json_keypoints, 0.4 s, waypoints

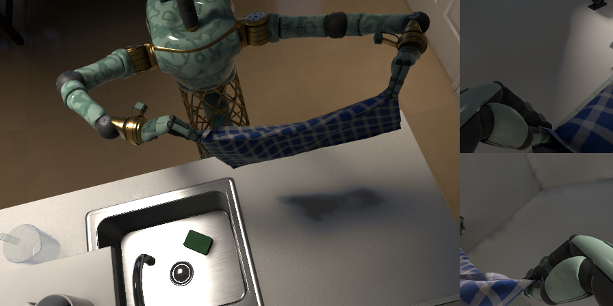R 458 -41 1421, 35 77 -53, 22 48 85, 0, tips 9 38 104, 18 39 104, 2 42 107. L 455 416 1392, 70 -48 -53, -45 29 -85, 0, tips 12 -37 105, 19 -44 106, 5 -43 106. Camera 874 36 2182, -42 -1 -91, 21 97 -11
{"right": {"points": [416.3, -133.7, 1484.7, 456.2, -45.8, 1412.7, 460.5, -36.2, 1429.7], "thumb": [9.1, 37.5, 103.8], "index": [18.2, 38.8, 104.4], "middle": [1.8, 42.4, 107.5]}, "left": {"points": [371.4, 473.1, 1455.9, 450.5, 418.5, 1383.3, 459.5, 412.8, 1400.2], "thumb": [11.6, -36.6, 104.7], "index": [18.5, -43.9, 106.1], "middle": [5.4, -43.0, 106.1]}}

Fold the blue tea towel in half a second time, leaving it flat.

{"right": {"points": [423.9, -133.2, 1471.7, 463.8, -45.5, 1399.5, 468.1, -35.8, 1416.5], "thumb": [16.3, 65.6, 88.2], "index": [14.9, 21.2, 94.2], "middle": [5.0, 27.8, 98.8]}, "left": {"points": [376.0, 472.6, 1478.6, 455.3, 423.6, 1402.4, 464.9, 417.6, 1418.9], "thumb": [16.5, -66.7, 88.7], "index": [15.4, -22.4, 94.4], "middle": [4.4, -31.2, 99.1]}}
